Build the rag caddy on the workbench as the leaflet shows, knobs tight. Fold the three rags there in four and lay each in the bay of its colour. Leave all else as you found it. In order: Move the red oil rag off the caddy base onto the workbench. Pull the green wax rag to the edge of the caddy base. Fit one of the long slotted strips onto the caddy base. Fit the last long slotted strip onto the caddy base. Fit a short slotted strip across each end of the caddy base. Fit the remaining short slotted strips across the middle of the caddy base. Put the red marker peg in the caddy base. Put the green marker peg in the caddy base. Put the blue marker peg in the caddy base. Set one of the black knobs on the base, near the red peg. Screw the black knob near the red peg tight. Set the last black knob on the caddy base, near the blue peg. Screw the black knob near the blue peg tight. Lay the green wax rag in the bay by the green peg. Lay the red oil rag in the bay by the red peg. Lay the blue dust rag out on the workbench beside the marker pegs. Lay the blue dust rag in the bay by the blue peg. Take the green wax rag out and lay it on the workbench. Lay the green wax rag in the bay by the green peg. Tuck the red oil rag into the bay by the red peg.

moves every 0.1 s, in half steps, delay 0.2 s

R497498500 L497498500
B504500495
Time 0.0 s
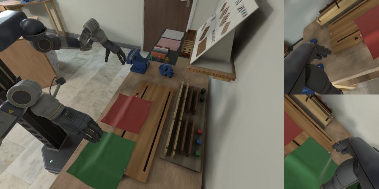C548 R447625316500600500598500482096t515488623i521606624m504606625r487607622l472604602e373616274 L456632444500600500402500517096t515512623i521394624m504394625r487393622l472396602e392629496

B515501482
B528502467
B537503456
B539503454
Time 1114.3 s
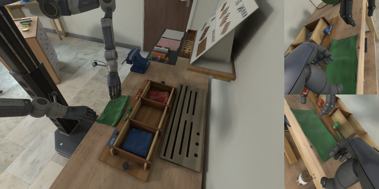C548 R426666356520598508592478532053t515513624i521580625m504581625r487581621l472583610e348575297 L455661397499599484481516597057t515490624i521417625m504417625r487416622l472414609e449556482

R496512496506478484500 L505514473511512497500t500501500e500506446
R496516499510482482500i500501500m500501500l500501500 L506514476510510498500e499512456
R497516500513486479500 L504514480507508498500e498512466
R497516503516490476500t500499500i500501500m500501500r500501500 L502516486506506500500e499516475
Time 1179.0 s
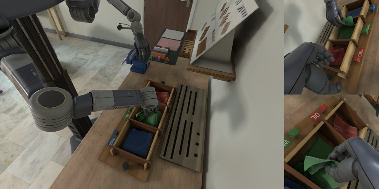C548 R508654358496599484525517595000t516541623i521555625m504555625r487551622l472552609e443574306 L497622442503600491460510591050t515486624i521420625m504420625r488420621l472418609e436548524

R504510514493500502500
R505510515496500502500
R505510515497500500500
R504510514
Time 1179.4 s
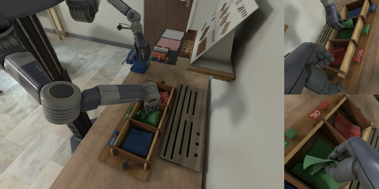C548 R510656361494597478525522594000t516541623i521555625m504555625r487551622l472552609e446574310 L497622442503600491460510591050t515486624i521420625m504420625r488420621l472418609e436548524

R502512513503500500500
R502512510504500498500
R502512513505500497500
R503512511508500497500
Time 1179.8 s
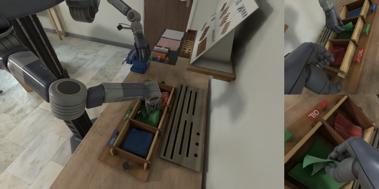C548 R511659364494597478525523594000t516541623i521555625m504555625r487551622l472552609e448576314 L497622442503600491460510591050t515486624i521420625m504420625r488420621l472418609e436548524

R502514510511500497500
R502514507511500497500
R502512504514500496500
R499512504517500496500
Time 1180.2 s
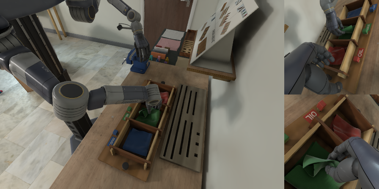C548 R513662367496599485526516595000t516541623i521555625m504555625r487551622l472552609e447581315 L497622442503600491460510591050t515486624i521420625m504420625r488420621l472418609e436548524

R497512503515500495500
R499510501515500495500
R499510501515500495500
R499510501514500496500
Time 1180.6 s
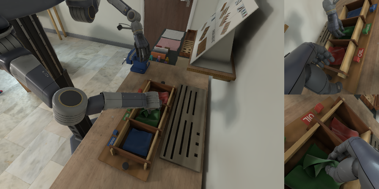C548 R513665369499600496526504597000t516541623i521555625m504555625r487551622l472552609e444587314 L497622442503600491460510591050t515486624i521420625m504420625r488420621l472418609e436548524

R497508500511500497500
R497506500508500497500
R499502499504500498500
hold
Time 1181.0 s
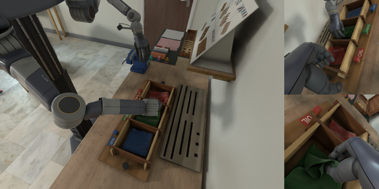C548 R514667370502600506526494596000t516541623i521555625m504555625r487551622l472552609e442591314 L497622442503600491460510591050t515486624i521420625m504420625r488420621l472418609e436548524

hold
hold
R496498499t501511496i499493498m501497499r500502500l500502500
R496498496t500502499i499499499m501501500r500506500l500505500
R495498493t500494501i500504500m500505500r500508500l500509500
